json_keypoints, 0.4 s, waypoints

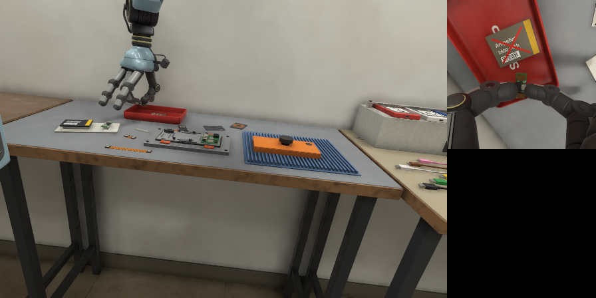R 768 -199 42, -5 4 -100, -77 63 6, 8, tips 0 -17 158, 30 119 161, 0 14 160, -30 119 161. Camera -128 -285 254, 90 -21 -37, -19 -98 10
{"arm": {"points": [773.3, -203.7, 162.0, 778.8, -208.2, 41.4, 757.0, -190.5, 43.0], "thumb": [0.0, -17.4, 158.0], "index": [30.3, 119.3, 161.1], "middle": [0.0, 14.0, 160.4], "ring": [-30.3, 119.3, 161.1]}}

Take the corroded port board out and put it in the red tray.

{"arm": {"points": [770.8, -201.6, 153.8, 777.0, -207.4, 33.4, 756.9, -191.0, 34.4], "thumb": [0.0, -16.5, 157.7], "index": [30.3, 119.4, 161.0], "middle": [0.0, 12.4, 159.5], "ring": [-30.3, 119.4, 161.0]}}
